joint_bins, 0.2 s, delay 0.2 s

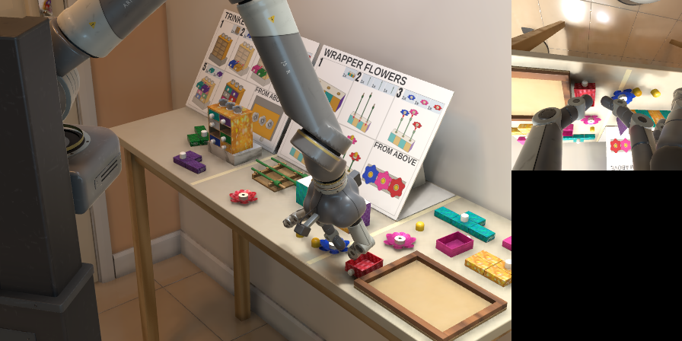R joints 73 42 -11 114 -105 -33 -9, 216 -515 859, 34 -13 -93, 55 83 9, 13, tips 0 -19 175, 30 125 156, 0 17 178, -30 122 160. Torso joints 813. Base. Camera -1094 -684 1680, 86 23 -45, 25 -97 -2

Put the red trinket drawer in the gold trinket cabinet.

129 135 132 124 131 132 123 22 128 128 128 128 128 128 128 128 128 128 128 128 128 128 128 128
